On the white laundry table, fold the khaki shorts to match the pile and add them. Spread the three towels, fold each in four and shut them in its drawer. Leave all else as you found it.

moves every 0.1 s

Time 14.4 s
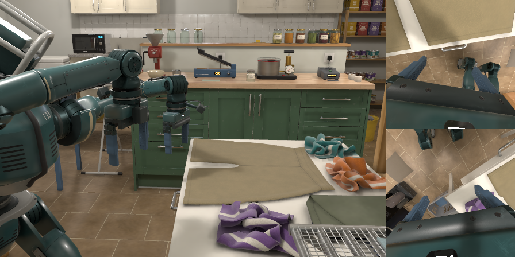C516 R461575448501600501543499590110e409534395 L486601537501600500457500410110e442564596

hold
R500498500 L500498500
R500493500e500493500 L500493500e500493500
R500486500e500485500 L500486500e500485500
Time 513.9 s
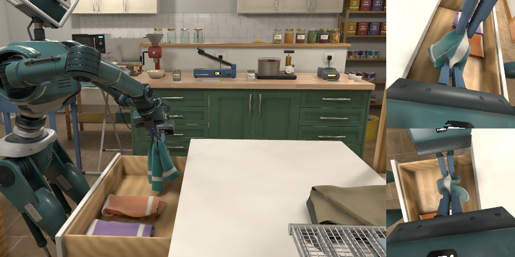C516 R464605576517590540598482498006e425525492 L466620586501565424400504502008e414585683

R502499497 L501493506507499497500
R502499497 L501493506507500497500
R502500497 L501493505507500497500
R503500497 L501493504506500498500
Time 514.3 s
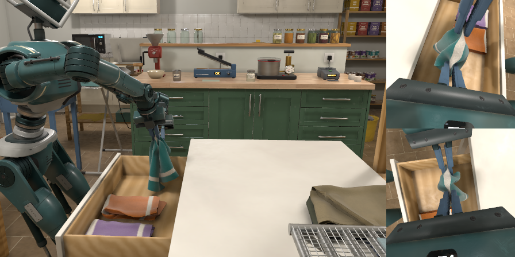C516 R465605574517590540598482498006e425526491 L467617589505573432400508501008e417582684

R503500498 L501492503506500498500
R502499498 L502492503507500497500
R502499498 L501492503507500497500
R503499498 L501493502507499498500
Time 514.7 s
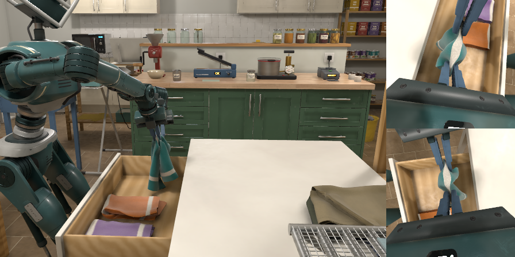C516 R466605573517590540598482498006e424526490 L467614590508579440401511502008e419578684

R503500498 L502492502507499498500
R503500498 L503492502507499498500e509489497
R504500499 L503492502507499497500
R504499499 L503493502508500497500
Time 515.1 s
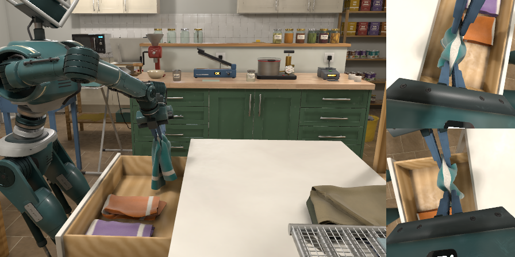C516 R467605573517590540598482498006e424526490 L468610591512585449401515501008e423574683

R504499499 L503492502508500498500
R504500499 L503492502507499498500
R502500499 L502495501504499498500
hold
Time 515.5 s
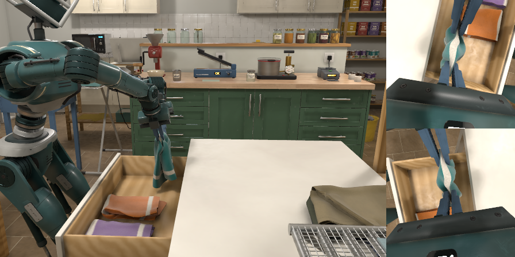C516 R469605572517590540598483498006e424527490 L469607592515589458402517502008e426571681

R500500500
hold
hold
hold
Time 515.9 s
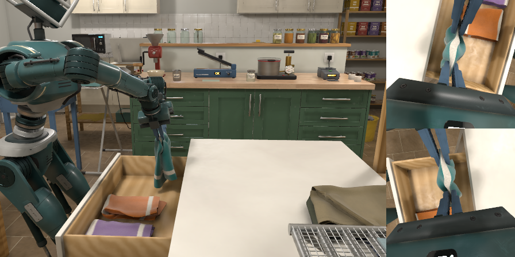C516 R469604572517590540598482498006e424527490 L469607592515589458402517502008e426571680

R500500500
hold
hold
hold
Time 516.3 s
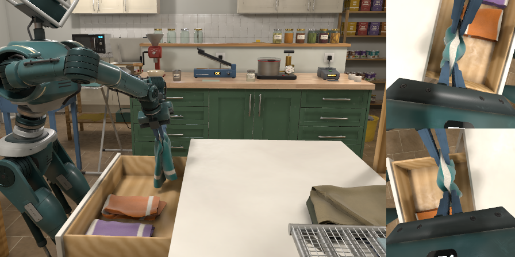C516 R469604572517590540598482498006e424527490 L469607592515589458402517502008e426571680

hold
hold
hold
hold
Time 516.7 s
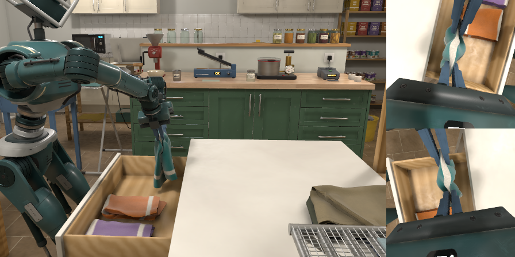C516 R469604572517590540598482498006e424527490 L469607592515589458402517502008e426571680

hold
R493501500500500501500 L493500501
R486503500500501502500 L486501502500501500500
R483503499500502502500 L485502502500502500500
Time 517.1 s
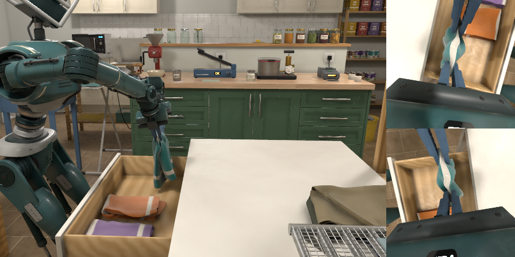C516 R466605572516590540599484497006e424527490 L466607592515589457402517502008e425571682

R484503499500502502500 L486502502500502500500
R486504500 L486502502500502500500
R486504500500501502500 L487502502
R486503500500502502500e499496500 L488503501500502500500
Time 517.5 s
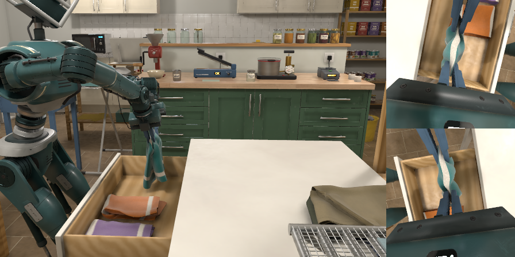C516 R459607572515591540599486495006e423526488 L460608593514589457402518505008e423572684

R487503501 L488503500
R487504501500501500500 L488504500500502500500
R488504500500502500500 L489504501
R489504500 L490504501500502500500
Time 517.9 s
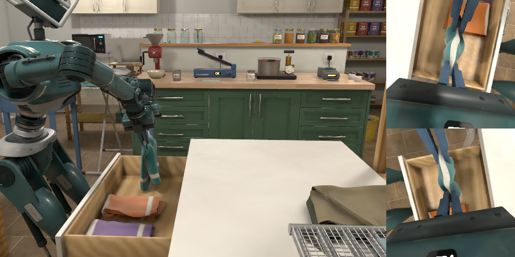C516 R454608572516591539599486493006e422525488 L455610593513589457402517507008e422573686

R489504501500501500500 L490504501
R488505501500501500500 L489505500499501500500
R488505501500501500500 L489505500499501500500
R488505501500501500500 L489504501500501500500
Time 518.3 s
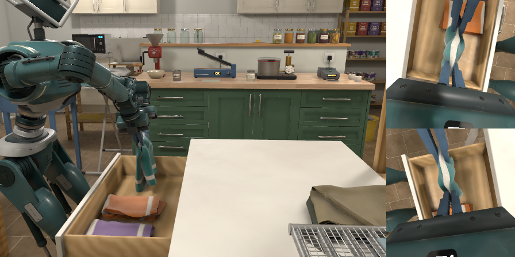C516 R449610573516591539599486491006e422526487 L451612593512589456402517509008e419575688

R489505500e500500500 L490504501
R491505500500501501500 L492505501500501500500
R494505501 L494505500
R499505500500501500500 L499505500500501500500
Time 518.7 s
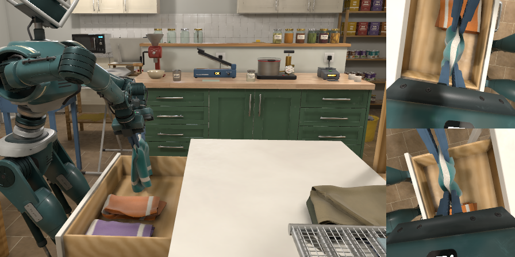C516 R445613573516591539599487490006e422526487 L447614594511589456402517510008e418576689

R504505499 L504505500
R508505499500501500500 L508505499500501500500
R510505500500501500500 L511505499
R511504500500501500500 L512504500500501500500
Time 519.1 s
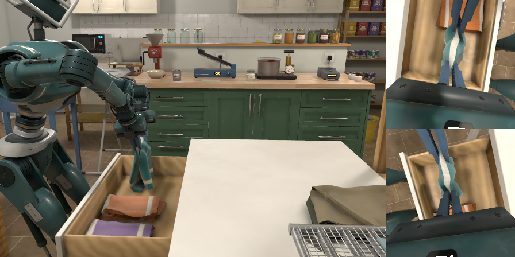C516 R448615573517591539598486489006e423528488 L450617593511589456402517511008e418576688

R511504500500501500500 L512503500
R511503499500502500500 L512503499500501499500
R510503499 L511503499
R510503499500501500500 L510502499500501500500
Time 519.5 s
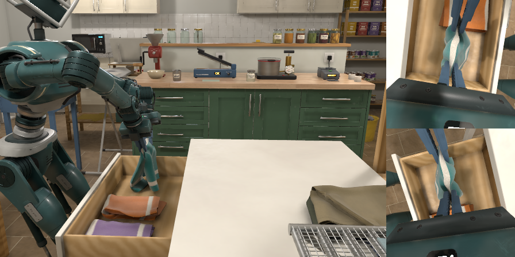C516 R452616572518591539598486487006e424529489 L455618593510589456402518512008e420576686

R510502500500501500500 L510502499500502500500
R510502500e503498505 L511502500
R510502499500502500500 L511502500500501500500
R510502499 L511501499
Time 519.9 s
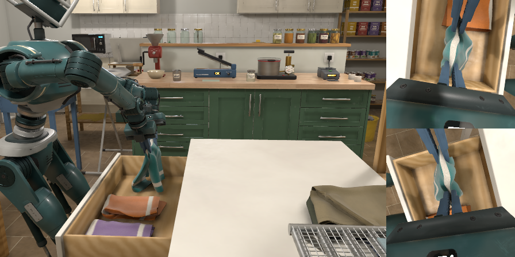C516 R457617572518591538598486485006e425529491 L460619593509589456403517514008e421576684

R509501500 L510501499500501499500
R506500500500501500500 L507501500500501499500
hold
hold
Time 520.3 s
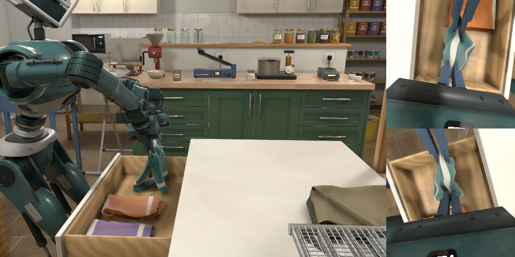C516 R460618572519591538598486484006e426530491 L463620593509589456403518515008e422576683

hold
hold
hold
hold
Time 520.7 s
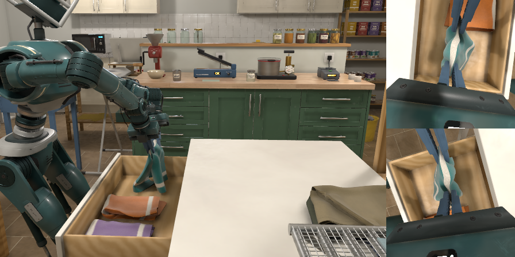C516 R459618572519591538598486484006e426530491 L463620593509589456403518515008e422576683

hold
hold
hold
hold
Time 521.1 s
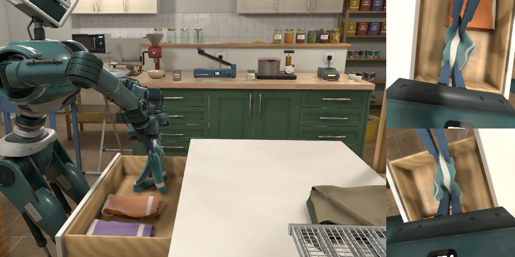C516 R459618572519591538598486484006e426530491 L463620593509589456403518515008e422576683

hold
hold
hold
hold
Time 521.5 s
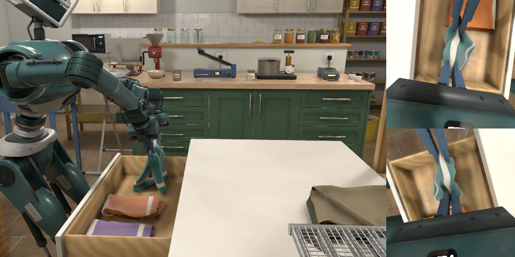C516 R459618572519591538598486484006e426530491 L463620593509589456403518515008e422576683

hold
hold
hold
hold
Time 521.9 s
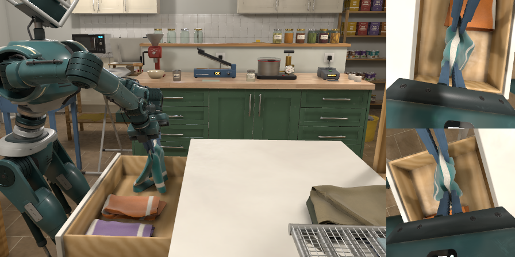C516 R459618572519591538598486484006e426530491 L463620593509589456403518515008e422576683

hold
hold
hold
hold
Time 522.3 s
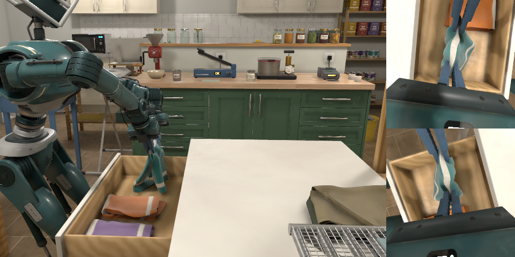C516 R459618572519591538598486484006e426530491 L463620593509589456403518515008e422576683

hold
hold
hold
hold
R497502500 L496501500e500505501
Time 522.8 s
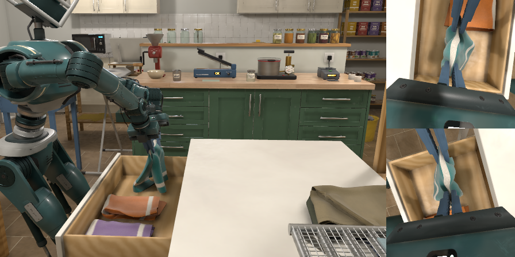C516 R459618572519591538598486484006e426530491 L463620593509589456403518515008e422576683

R493504500 L493503500
R491504500 L492504501
R492503500 L492504501
R492505500 L491505500
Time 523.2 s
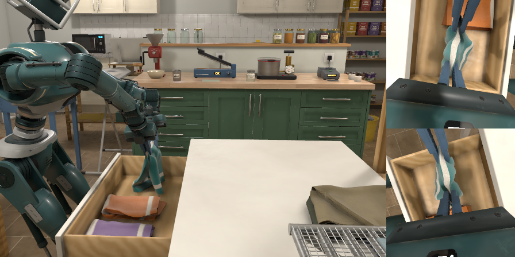C516 R456619572519591538598486484006e425531491 L460621593510589456403518515008e421578684

R491505501 L491505500
R491505501 L491505501
R492506500 L491505501
R492506500 L492506500
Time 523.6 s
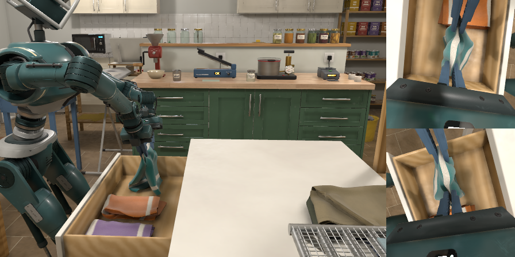C516 R452622572519591538598486484006e425533490 L456623593510589456403518515008e419579686

R491506500 L492507500
R491507501 L491507500
R491508501 L491507501
R491508501 L491508501
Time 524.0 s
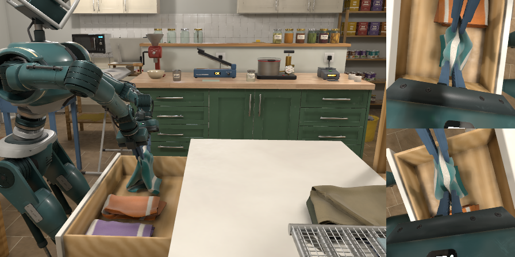C516 R448625573519591538598486484006e425536490 L452627593510589456403518515008e417581687

R491508500e501505502 L491508500
R491509500 L491509500500501501500
R490510501500500501500 L490510501
R490512500500500502500 L490512501500500502500
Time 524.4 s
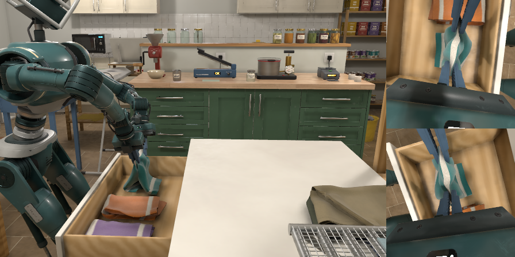C516 R444629573518591538598487484006e425539490 L448631593508589456403517516008e415582687

R491512500500500502500 L490512501
R491513500 L491513501500500502500
R491513501501500501500 L491513500
R492513501501500502500 L492513500501500502500
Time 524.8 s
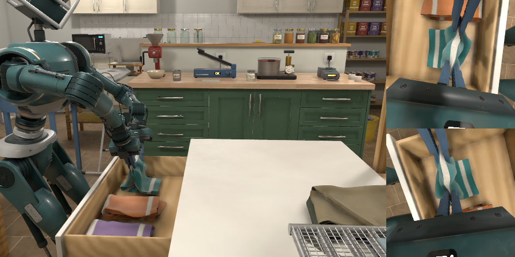C516 R441634573517591538598489485006e425544489 L444636594506589456402515516008e412584688

R493513500500500503500 L493513501501500503500
R493514500500500503500 L494514501501500503500
R494514501 L493514500500500503500
R494515501501500502500e496518498 L494514500500500503500
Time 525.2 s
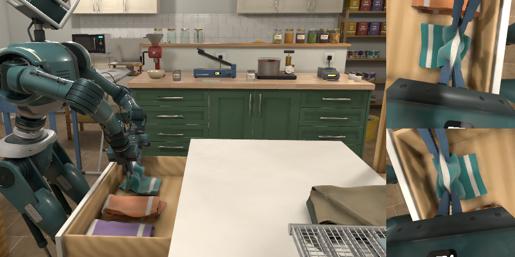C516 R437641573513591539598492484006e425549490 L441643594502590457402510515008e411587687

R495513500501500503500e496515498 L495513500500501503500
R497508499 L497508500
hold
hold
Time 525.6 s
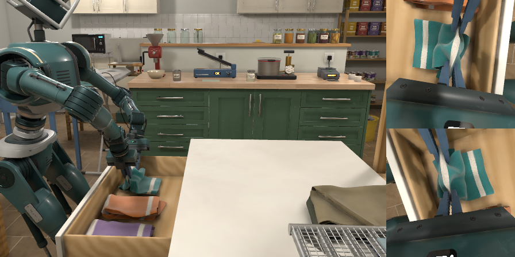C516 R436645573511591540599495484006e424553490 L439646594500590457402507516008e410588686

hold
R500500500500500500503 L500500500501499500505
hold
R500501500500500500509 L500500500500500500510
hold
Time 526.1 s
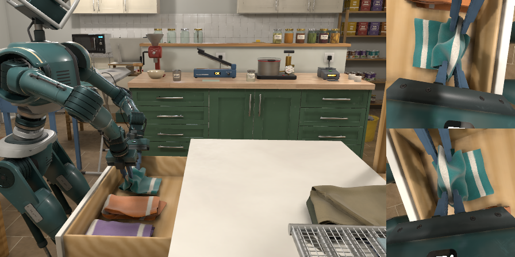C516 R436645573511591540599495485017e424553490 L439646594500590457402508516018e410588686

hold
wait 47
R500500500500500500509 L500500500500500500508
hold
hold
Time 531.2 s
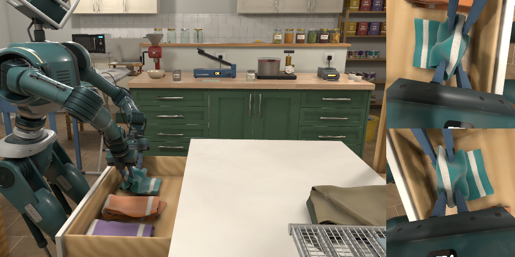C516 R436645573511591540599495485026e424553490 L439646594500590457402507516026e410588686

hold
R500498500 L500498500500500500503
R500494500 L500494500
R501490500500500500505 L501489500
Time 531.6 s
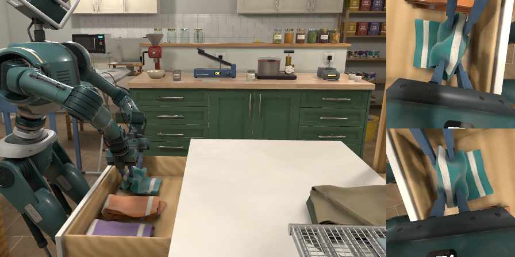C516 R436644573511591540599495485026e424552489 L439645594500590457402507516029e410587687

R501487500 L501485500
R503484500 L502483500501500501503
R504482499 L504481499
R508482499500500501500 L507480498502499501500
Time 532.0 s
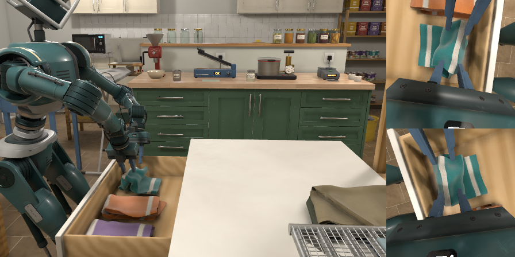C516 R437637573511591540599495485031e423548488 L440638594499591458401506515032e413585687

R511481499 L510479498503499501500
R513483499500499501500 L513481498503499501500
R515487498500499501503e503483503 L515486498502499501500
R517493499500499501500 L516493498502500501503
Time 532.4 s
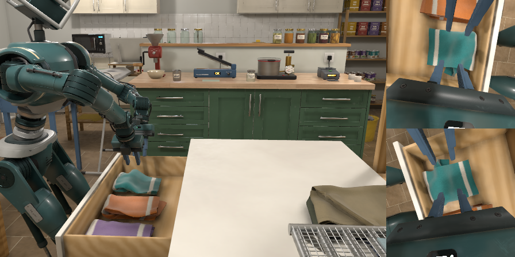C516 R443629573509591540599496486034e424540488 L446630593499592461401504514032e418582684

R519499498500499501500 L518499498503500501500
R521504498500499501500 L520503497504499501500
R523507498500499502500 L523506497503499501500
R525511498 L525510497503499501500
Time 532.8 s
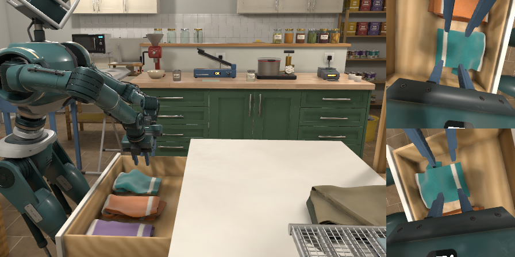C516 R450630572507591540599498487034e426540491 L453630592497594465401502514035e422581678

R527515497500499501500 L528513497503499501500
R522513497 L522512497503499501500
L510506499
R502501500500500500500 L502501500
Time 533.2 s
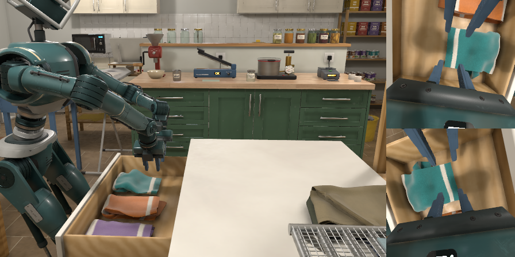C516 R461635571505591540599500488034e427545493 L463635591496595469401499512035e426581672

hold
hold
R502507499500500501503 L500507499500499501500
R503514498500499503500 L500514499500499503503
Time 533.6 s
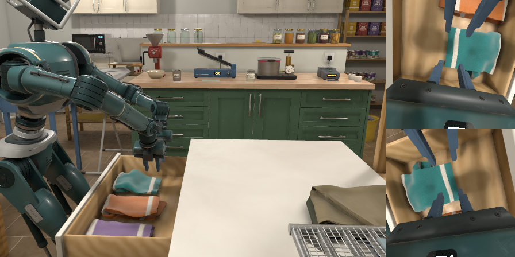C516 R461636571505591540599500488034e427546494 L463635591496595469401500512035e426581671

R503517498501498504500 L501517499500498504500
R503516498501498504500 L501517499500498503500
R503516498500498503500 L500517499501498503500
R504515499500498503500 L501516498501498503500
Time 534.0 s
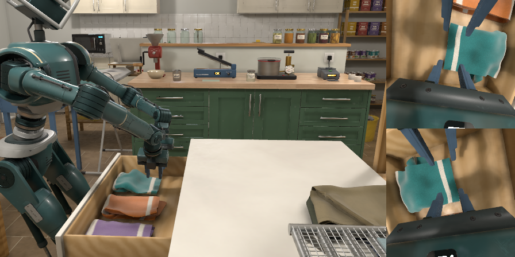C516 R462644570498591541599507491037e427554496 L463644590491595470401493509038e425584668

R504516498500498504500 L501516498500498503500
R503516498500498504504 L501516499500498504503
R503516498501499503500 L501516499500498504500
R503515498501499503500 L501515499500499503500
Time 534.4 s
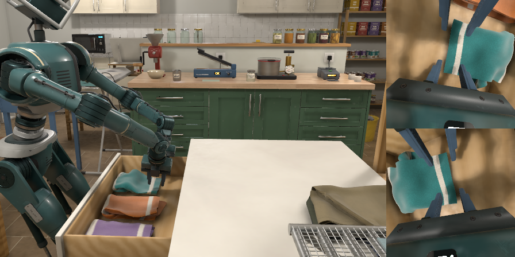C516 R464650569492591541599512494041e427561499 L464650590487594470401488506041e425586664

R502509499 L500509499
hold
L500500500
hold
hold
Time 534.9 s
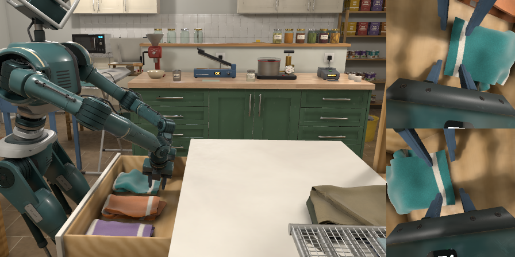C516 R464653569490590541599514494041e427563500 L464653589485594469401486506041e424587663

hold
hold
R500501500502500500500 L500501500503500500500e505495496
R500501500503500500500 L500502500507500500500e507494492
R500502500504501500500 L501502500508501500500
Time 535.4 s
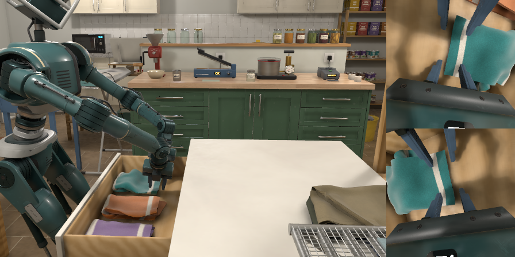C516 R464653569490589544599514495041e426564500 L464654589485596476401486505041e426586661

R500502501505501500500 L500503501507501500500
R500502500505501500500 L500503500507501499500
R500502501505501500500 L500503500507501499500
R499502500504500499500 L500502500507501500500
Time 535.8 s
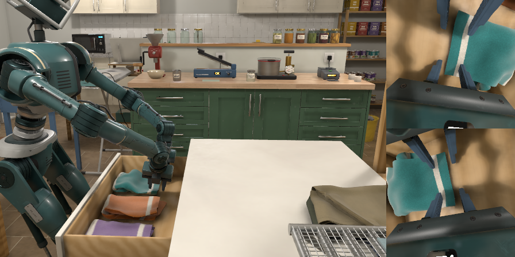C516 R464655569491586551599514495041e424567498 L464655589486598486401486505041e428585656

R500501500504500499500 L500502501507501500500
L501501501505501499500
hold
L500500500500500500500
hold
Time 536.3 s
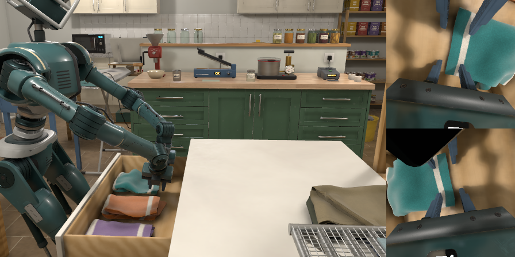C516 R464655569491584553599514495041e423568497 L464655589486599492401486505041e429584653

hold
R500503500 L500503500
R500505501 L500505500
R500506501 L500506500
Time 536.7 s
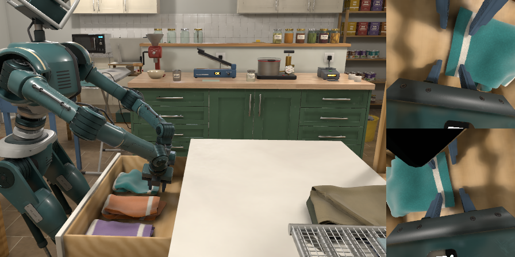C516 R464656569491584553599514495041e423569497 L464657590486599492401486505041e429584653

R500506500 L500506500
R499506499 L500506500
R500505500 L500505500
R500504500 L500504500
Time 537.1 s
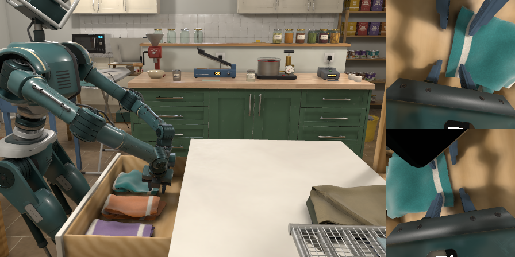C516 R464658569491584553599514495041e423570498 L464659589486599492401486505041e428585652

hold
hold
R500504500500500502500 L500503500500500502500
L500504500500500505500
R500504500500500502500 L500504500501500506500
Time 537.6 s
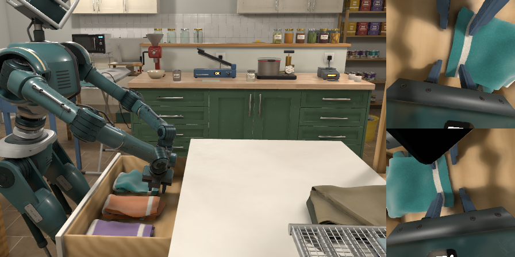C516 R464658569490584554599515495041e423571499 L464659589482598492402483505041e428585650

R499505500500500503496 L499505501501500505496
R498505500 L498506501500500503500
R496505500499500502497 L497506501500500502496
R496505500 L496506501
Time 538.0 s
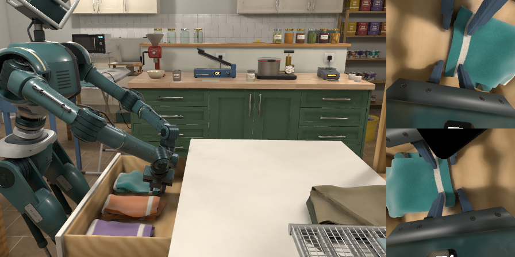C516 R465658569489584554599516494034e423571499 L465659589479597492402479505035e429584648

R495504500500499501496 L494505501500500502496
R494504500 L493505501
R494504500500500502496 L494505501500500502495
R494504500 L493505501
